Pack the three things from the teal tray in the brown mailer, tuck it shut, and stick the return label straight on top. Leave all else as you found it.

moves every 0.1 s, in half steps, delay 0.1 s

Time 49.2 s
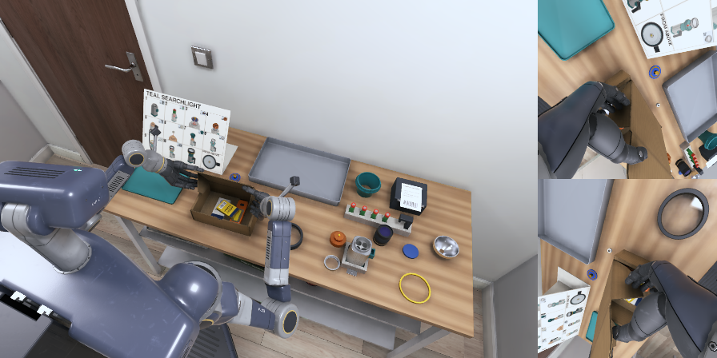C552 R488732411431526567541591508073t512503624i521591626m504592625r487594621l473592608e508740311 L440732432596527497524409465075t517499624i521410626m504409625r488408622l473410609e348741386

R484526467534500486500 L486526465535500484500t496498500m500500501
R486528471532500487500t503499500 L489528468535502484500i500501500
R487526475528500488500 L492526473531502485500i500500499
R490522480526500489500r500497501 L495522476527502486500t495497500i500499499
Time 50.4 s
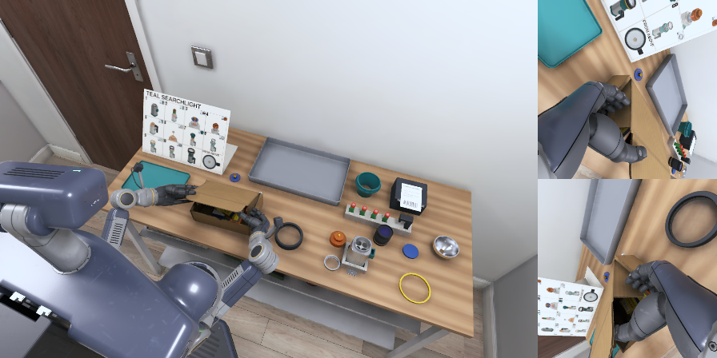C552 R484741401434509575557571542073t514503624i521591626m504592625r488591622l473591608e448753306 L436741421600508505509428431074t516498624i521409625m504408626r488408622l473410609e376752330

R513486523495488491500t505481497i500511499m500514500r500514499l499514493 L506478513509502516500t499488500i500513500r500511500
R516484529493486490500t504481494i500507499r500511499l500506497 L506474515509502518500t498489500i500512500m501512500r500511500
R520478534492482486500t504485494i500503499r500508499l500503498 L505472517510504522500t498489500i500512500m500512500r500512500l500508499e408500615
R525470543492478479500t503490495r500503500l500501500 L504464522512506528500t497490500i500505500m500513500r500511500l500505500
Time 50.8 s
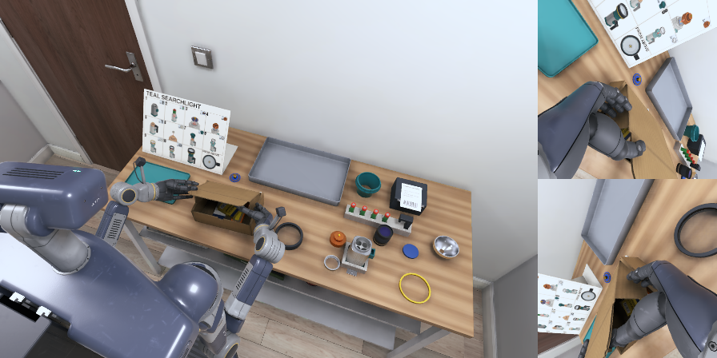C552 R486739406429516569558569544096t516488623i521601626m504605625r487605621l472604603e474754299 L436737424598518505516432428054t518489625i521423625m504417626r488420622l473421609e364755342

R523470545493476477500t505496498i500503499r500500501 L498458521514510527500t497490499i500505500m500511499r500506500l500506500
R519478538493476475500t505501501l500500501 L485466515513516523500t497495499r500504500l500503500
R514486529494476473500t501506503l499500500 L474472505512524521500t498496500
R511492524496478472500t499508503 L470478498510528520500t499497500m500501500
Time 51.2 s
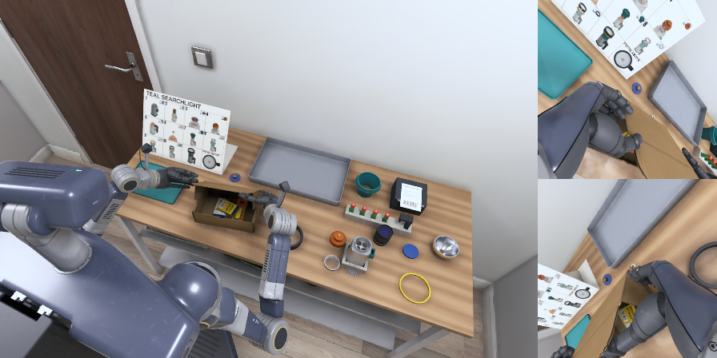C552 R490734415422532553560562551096t520478619i521606624m504606625r487608622l472604602e506742305 L436731428593537500523443421032t516478624i521431625m504431625r488430622l473428609e348749370

R507498523497478474500t500507503 L470482490508530521500t499496500i500503500m500501500
R503500524497478476500t498504502 L472486481508530521500t501487497i499508498m500504499e467468538
R501504525498476478500t496502501 L476490465510528522500t500499500i500501500m500500501e469472532
R496506524498476480500l500503498 L481494447511526524500i500497500m500499500e471470529
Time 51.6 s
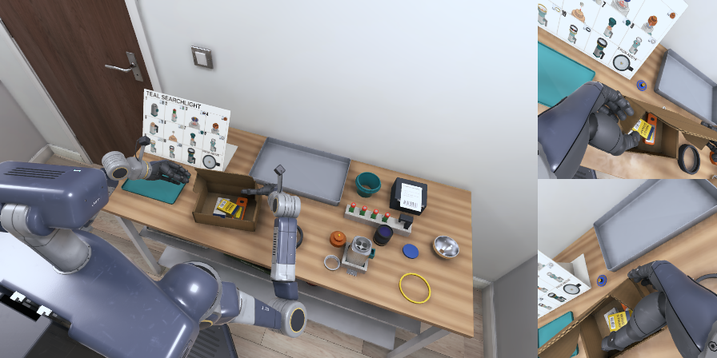C552 R492734420422549538561551560096t519486623i521606624m504606625r487607622l472602604e516733314 L429727425584552483513451414024t515472624i521434625m504433625r488432622l473429609e341742380

R494506523499476482500 L485496433511524524500e477472527
R494506523499474482500 L486498429511522526500m500499500e487474529
R490508524497474482500 L492500427511524526500e498474538
R488510524498472484500 L501500429511524526500t500501500e510468549
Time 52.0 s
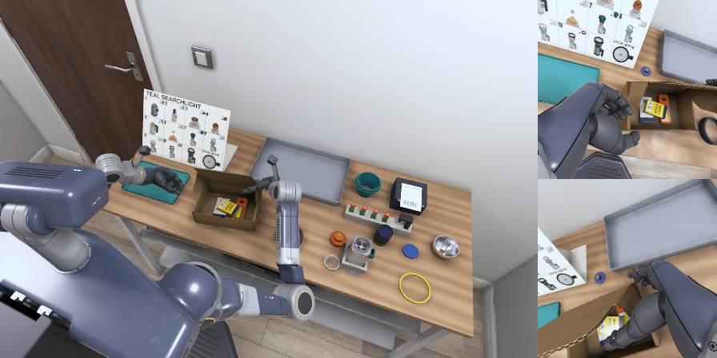C552 R491736425424561523555543571096t515488623i521606624m504606625r487607622l473602604e520726322 L425727412568568475505461408027t515474624i521432625m504432625r488432622l473429609e336736386

R484512525496470487500 L513498434511524524500e519448567
R480514526495470489500 L526496439511524524500e531422589
R474516526493468490500 L536496442511522524500e553404599
R472516527492466492500 L541496445511522524500e574396591
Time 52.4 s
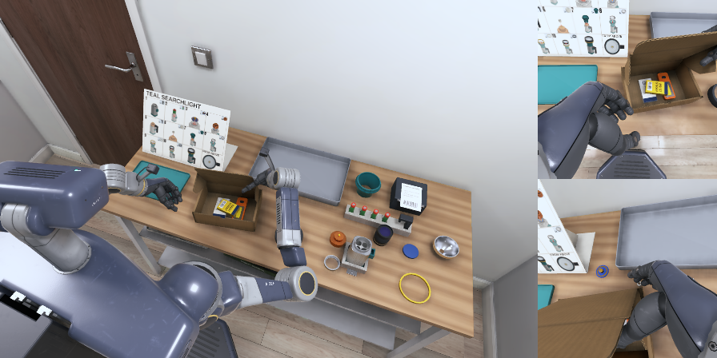C552 R488740430428569503542540581096t515488623i521606624m504606625r487607622l473602604e522719332 L427728397549582470495469405028t515474624i521431625m504431625r488432622l473429609e340725401

R471514523490466493500 L545496454508520523500e587402571
R468516519488468493500 L548498464508520523500e591410551
R463520517486468494500t500502501 L548498472508518521500e587418536
R460522513484468496500 L550496480507516517500e581424521
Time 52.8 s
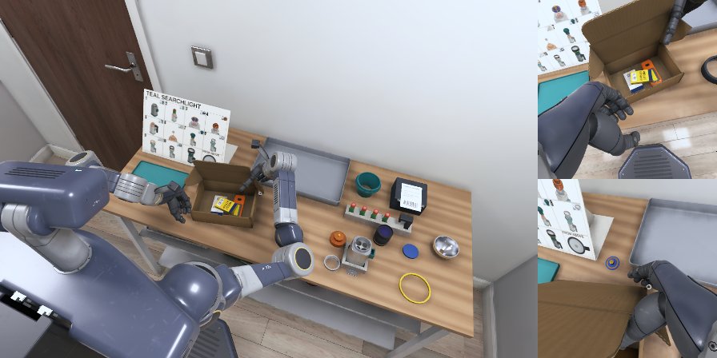C552 R482743435433572480523545586096t515486622i521606624m504606625r487607622l473602604e519712345 L437728388528591471485474404028t515475624i521431625m504431625r488432622l473429609e359703417

R461526509482468497500 L552496485507516517500e574428512
R461534503481470497500t499506502r500497500 L551496490509516516500e573430502
R460548492479472498500t499508502 L550496492509516516500e569432495
R457562479477474498500t498510503m499497501r501493502 L551494496506516515500e564448490
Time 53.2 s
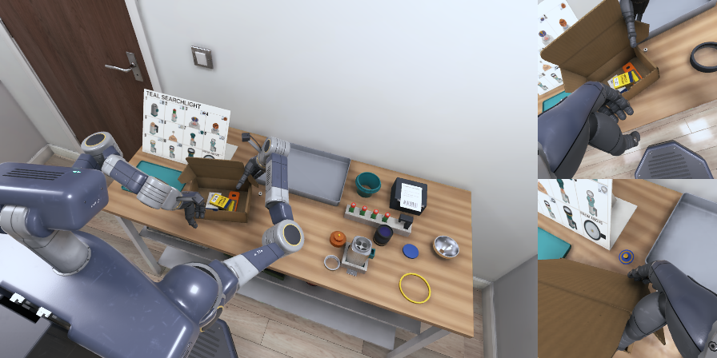C552 R477744437443571459505552585096t516482621i521606624m505609624r487612620l473602604e511704358 L448727384512596475477478405028t515475624i521431625m504431625r488432622l473429609e377686421

R460566476477478500500t498512504r501491503 L536496502503510510500e545474489
R498504507500500500500t497512503i500496501m497489502r500488504l499500500 L496502507500500500500 B500500500
R496504509498502501500t497515504m497486503r500486504
R492510502t497514503m498488502r500486503
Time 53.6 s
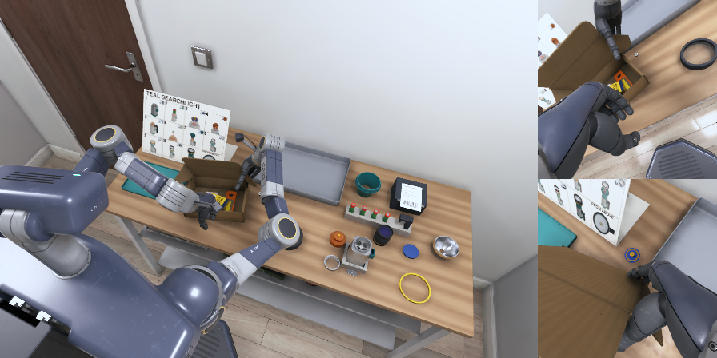C552 R475744436450575457500550587096t516486622i521605624m505609624r487610620l473602604e510703360 L454727382503597477472479406028t515475624i521431625m504431625r488432622l473429609e385680419

Rt498510502m500495501r501494501
Rm500495501
R493512490t499505501i500501500
R494510493t499502500m500495501
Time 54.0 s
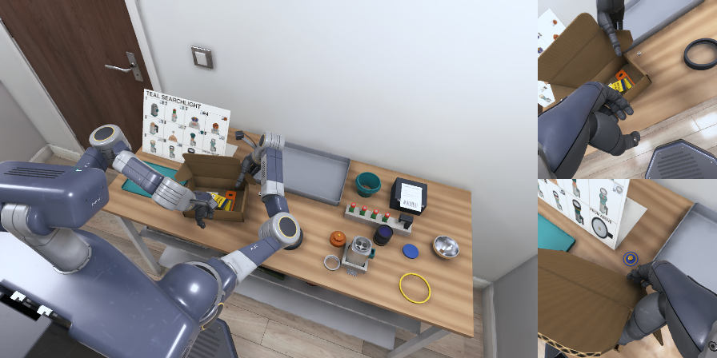C552 R475743438450574456500551586093t514495624i521602625m503604625r487604621l472600605e510703361 L453727383504597477473479406028t515475624i521431625m504431625r488432622l473429609e384680420

R496508495t499500500m500494501
Rm501494501
R496504493r501495501
R498502492
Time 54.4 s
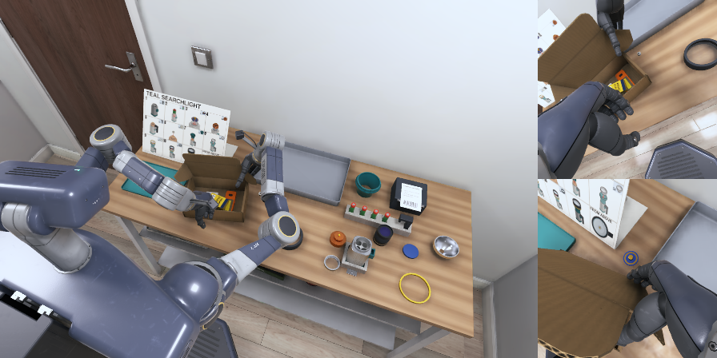C552 R475743438450574455499552586095t514493624i521603625m504604625r487604621l472600605e509702361 L453727384504597477473479406028t515475624i521431625m504431625r488432622l473429609e384680419

Rt500503500m500494501
Rr501495502
hold
R509486495 L507508510503502497500
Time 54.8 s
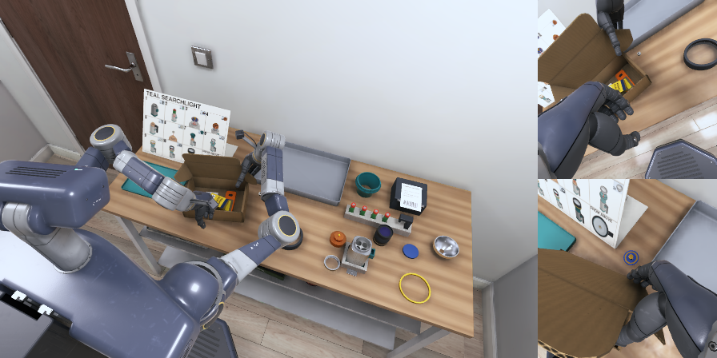C552 R475743438450573454499552585094t515494624i521603625m504603625r487603622l472600604e509702361 L453727384504597477473479406028t515475624i521431625m504431625r488432622l473429609e384680419

R526462497496502501500 L519524530511504495500
R537446500498506501500t500499501r500499500 L525536543515506494500
R539444499498512499500t501496500m500503499r500503499 L528540548516506491500e485506504
R537446498497520497500m500505499r499504499e517466495 L531544550518506489500
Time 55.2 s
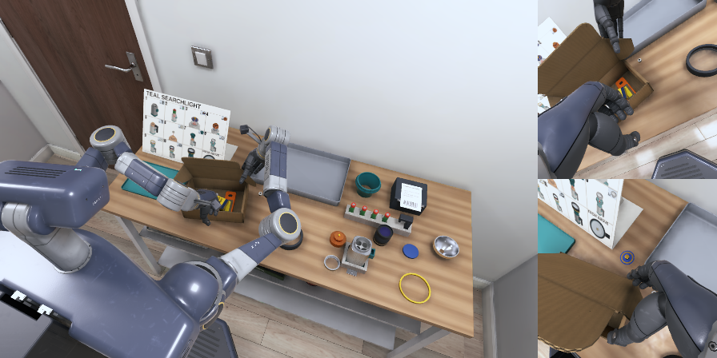C552 R480736438449573454500553585091t514495624i521603625m504598626r488599623l472601604e510698362 L457731390506598483469486406028t515475624i521431625m504431625r488432622l473429609e383682420

R532450497497528497500 L531548551520508490500
R532456495497532497500 L529552550520508490500
R529464492495534495500t500499500r500501499 L528556548518506491500
R528468488495536495500 L527556544516506491500
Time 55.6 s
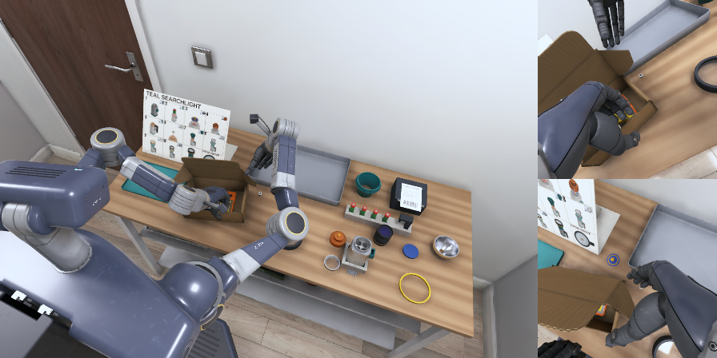C552 R488726438442573463518555582096t515492624i521603625m504603625r487603622l472601604e515693359 L464742402513599496464501407028t515475624i521431625m504431625r488432622l473429609e381684420

R525470487496536495500 L524554541516506491500e498524499
R518478489497526497500 L516540529510504493500
L507516510505502496500
hold
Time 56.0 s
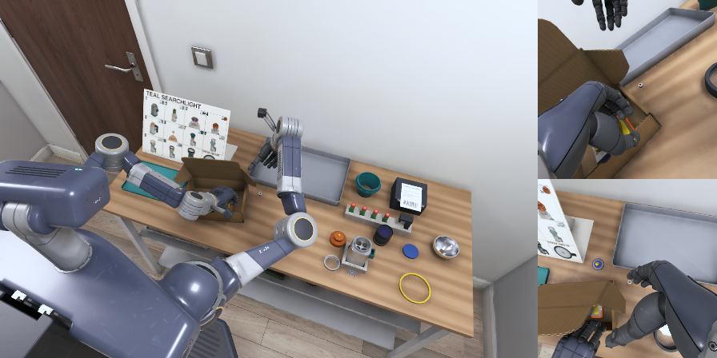C552 R493720437437574476539557573096t515491624i521603625m504603625r487603621l472601604e520691354 L470753411518598506460513409028t515475624i521431625m504431625r488432622l473429609e381690419

L498498499
R497500497
hold
hold
hold
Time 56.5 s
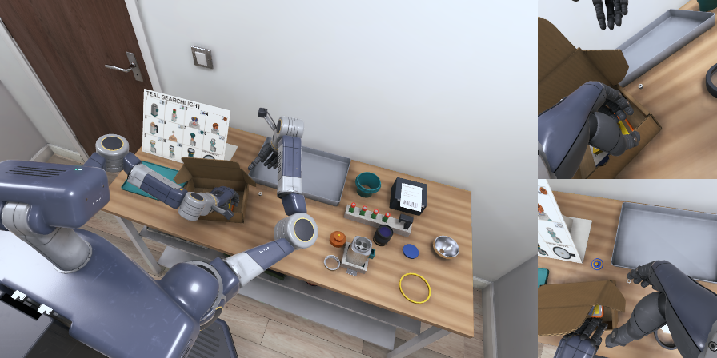C552 R493720436437574476539557572096t515491624i521603625m504603625r487603621l472601604e520691354 L470753411518598507460514409028t515475624i521431625m504431625r488432622l473429609e381690419

L498498499
hold
R498498499
hold
R499498496501502498500t500507500i500494500m500495500r500494500l500495502 L499502498
R499496488505510496500i500488500m500489500r500488500 L499520496
R500494477509520495500t500507500i500493500r500494500l500495502 L496536495
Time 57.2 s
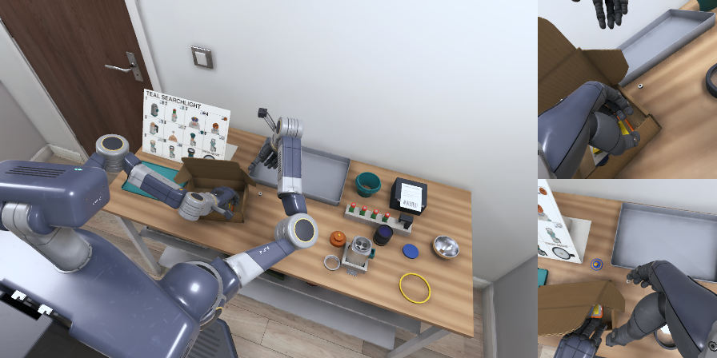C552 R493719436438575477541556572090t515495624i521599626m504600625r487600621l473597606e520691354 L470754411518598507460514409028t515475624i521431625m504431625r488432622l473429609e381690419

R501494473512524497500t500506500i500496500m500495500r500494500l499499501 L496540495500498500500e507522494
R499494473512522497500t500506501i500498500l499501500 L498534492e509514495
R499494473509522495500t500511501i500494500m500498500e521510463 L498522484
R499494475509522495500t500501500i500499500m500499500 L496512478
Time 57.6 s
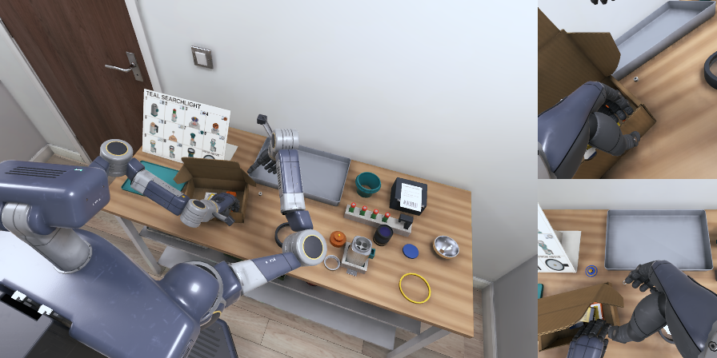C552 R494718431437578494554548569075t515502624i521592625m504593625r487592621l472593608e525696345 L470762410518598507461513409028t515475624i521431625m504431625r488432622l473429609e383694418

R497494474509522495500 L494504473
R497494474510520497500 L491500467
R499492475511520495500 L490500463i500503500
R499494475511522495500 L490500463
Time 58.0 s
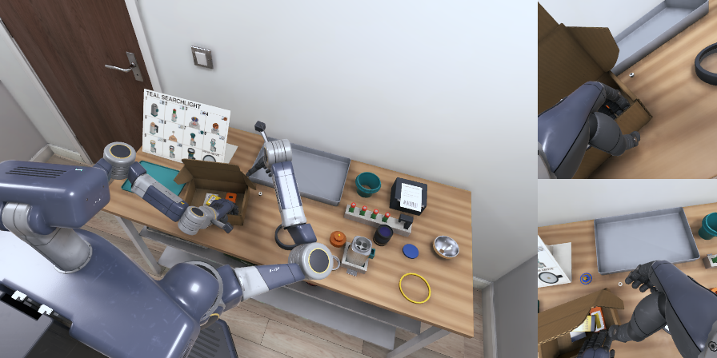C552 R494717427440580511567542562073t515503624i521591625m504592625r487592621l472594608e529698337 L468763404518598507461514409029t515475624i521429625m504431625r488432622l473429609e384697417

R497494474509522495500 L492498463i500504500e513506494
R497494474509522495500 L492498463e517504493
R497496476509522495500 L490500465i500504500e515504494
R498496478510520497500 L491500469e513506494
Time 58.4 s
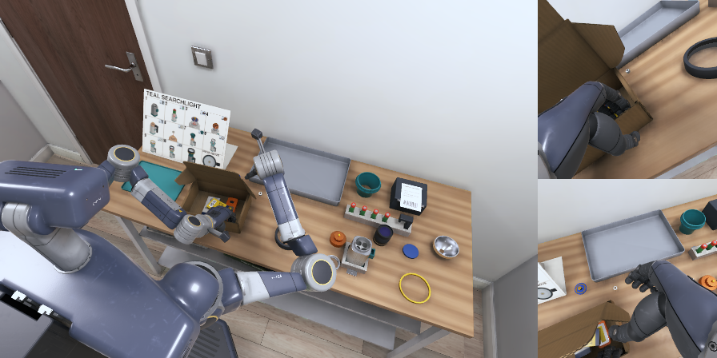C552 R494716422447580527578534552074t515503624i521591625m504592625r487592621l472594608e531701331 L467763397518598507461514409028t515474624i521431626m504431625r488432622l473429609e387698416

R498496486 L494500479i500504499
R498498494502502499500
hold
hold
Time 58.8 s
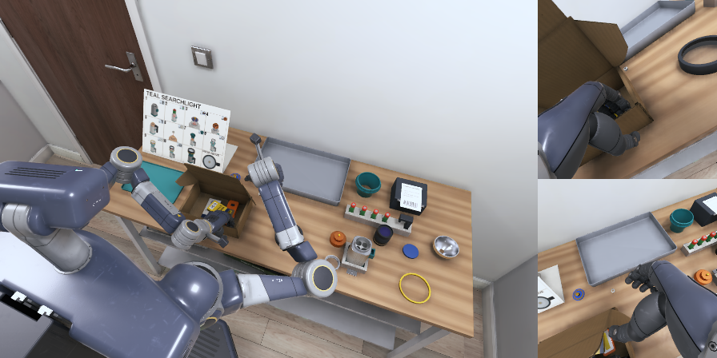C552 R495716420449580534582532548074t515503624i521591625m504592625r487592621l472594608e531703328 L466763393518598507461513409027t515474624i521433625m504431625r488432622l473429609e389699415

hold
hold
R495498497 Li500501500
hold
Li499500500
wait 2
R496498495500504500500 L496474501t500505500i501494500m500495500r500495500l500495500
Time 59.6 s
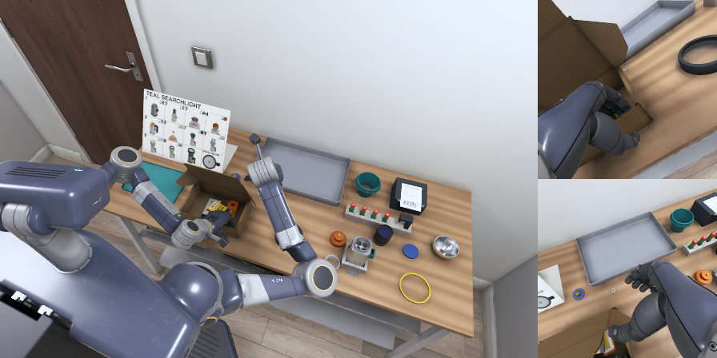C552 R494716420449580533582532548074t515503624i521591625m504592625r487592621l472594608e531703328 L466763393518598507461513409027t515474624i520433625m504431625r488432622l473429609e389699415

R493498491501506498500 L494452502498498499500t500514500i501486500m500487500r500489500l500487500
R493498490503506497500 L482446501493492496500t500521500i501478500m500479500r500483500l500479499e479478512
R492500488504506499500 L468454499490486494500t500518500i500482500m500484500r500486500
R492500488504508499500 L453460495483480492500m500489500r500487499l500491498
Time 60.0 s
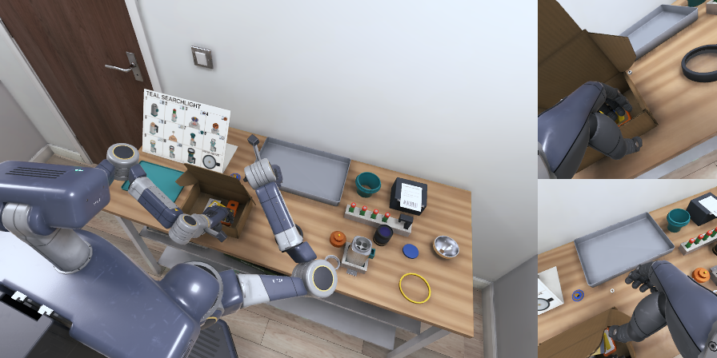C552 R494716419451580536584530546074t515503624i521591625m504592625r487592621l472594608e531703328 L465755393519598505463512408052t515486624i521420626m504419626r488421622l473416609e387696417

R492500488504508499500 L442464492478476489500
R492498488503508497500 L438468493476474488500m500498500e438508509
R492498486503508497500e503496495 L436470493476474490500t500501500
R492498486504508499500 L437472499476474490500
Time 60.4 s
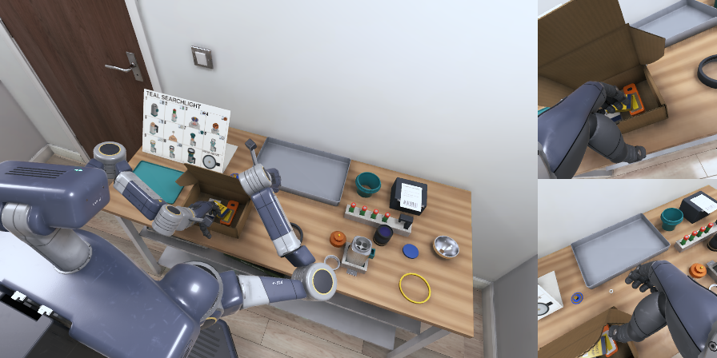C552 R493716416454579541586528541074t515503624i521591625m504592625r487592621l472594608e531704326 L454747392527596494480499402073t515497624i521409625m504409626r488409621l473410609e376697419

R492500486504508499500 L441476506476474490500
R491500484504510499500 L444478514476476490500
R491500482505512496500 L443480520476474490500
R489500482505512496500 L444482524476474488500e406518477
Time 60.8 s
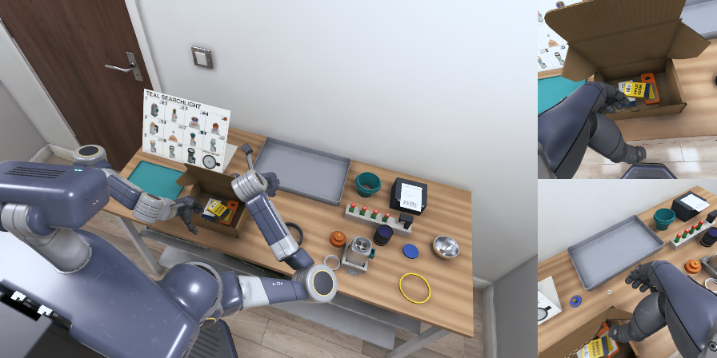C552 R492716414458578546589526536074t515503624i521591625m504592625r487592621l472594608e531705325 L441742393537591483499482402074t515498624i521409625m504409626r488408621l473410609e359701418

R489500482505512496500 L446482523476474488500e409514472
R489500482506510498500 L446482523476474490500e414516466
R491500482504510499500 L446484523476474490500e420518458
R490500488504508499500 L454484528476474490500
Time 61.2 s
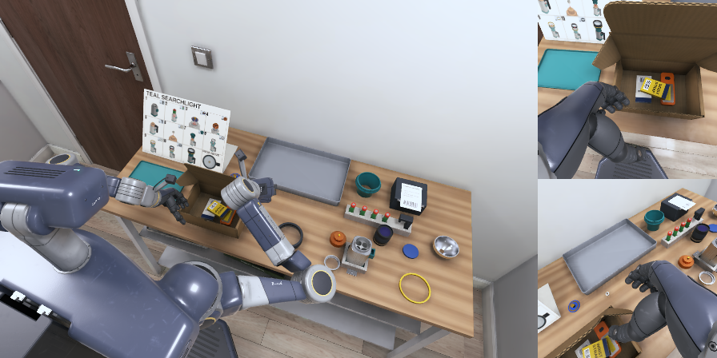C552 R490716410464577553593523529074t515503624i521591625m504592625r487592621l472594608e531706325 L430737398549584476516464408074t515498624i521409625m504409626r488408621l473410609e339705412

R488502495503506497500 L459484532476474490500
R486504502 L467486536476474490500
R484504509500502500500 L472488539476476488500
R484504511 L474490541476474488500
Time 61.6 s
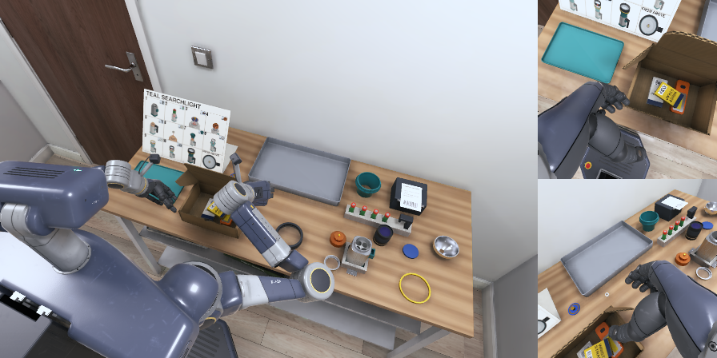C552 R488717409468576557594521525074t515503624i521591625m504592625r487592621l472594608e530706327 L421734405561575472529447421074t515498624i521409625m504409626r488408621l473410609e326710402

R484504511 L474488541476474490500e476508475
R486504510 L474488541476474490500e482504480
R486504510 L477488542478474489500
R486506510 L480490541478474489500
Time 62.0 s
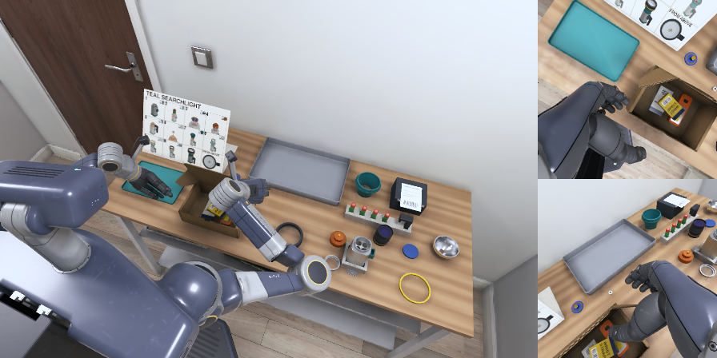C552 R484718412468576557595521525074t515503624i521591625m504592625r487592621l472594608e529706331 L416731414572563473538430439074t515498624i521409625m504409626r488408621l473410609e320712396

R490508509e497496511 L487492543476474490500
R493508506501502502500 L498496544476474490500
R497510505499502502500 L509498545476474488500
R499512504499502502500 L514500548476474488500
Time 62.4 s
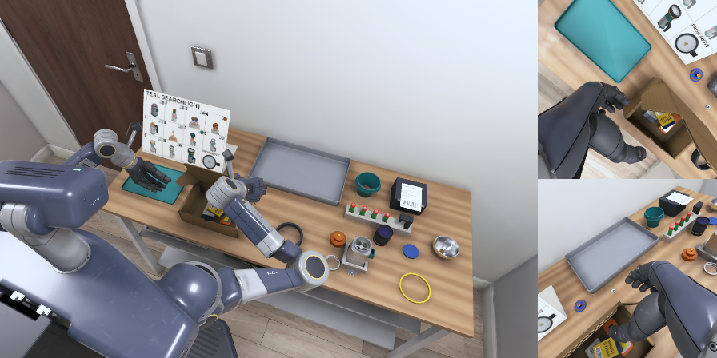C552 R482720414468576557595522524074t515503624i521591625m504592625r487592621l472594608e528706334 L413729424582553478542418461074t515498624i521409625m504409626r488408621l473410609e320715394

R499512504499504502500 L516502548478474489500
R501512504499504502500 L517502545478474489500e519498517
R501514504499504502500 L518500543478476489500
R499516504497508505500 L521500531483480492500
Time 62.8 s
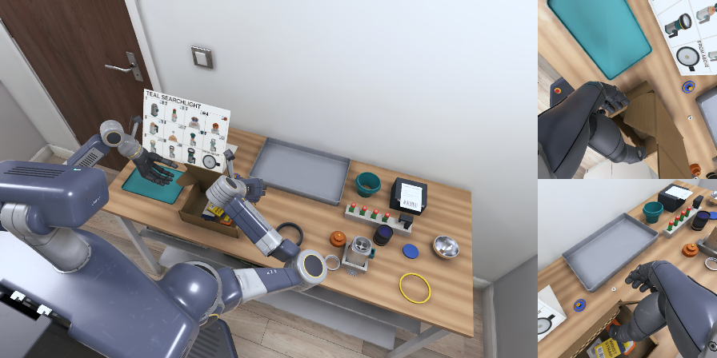C552 R482723416468576556595524522074t515503624i521591625m504592625r487592621l472594608e527708335 L417729435590542486540409484074t515498624i521409625m504409626r488408621l473410609e325716397

R500518506496512509500 L526500518488486495500
R500516508494514514500 L526500503493492498500
R500514506490516517500 L525500493496496499500
R497510503489518522500e488504518 L522498490
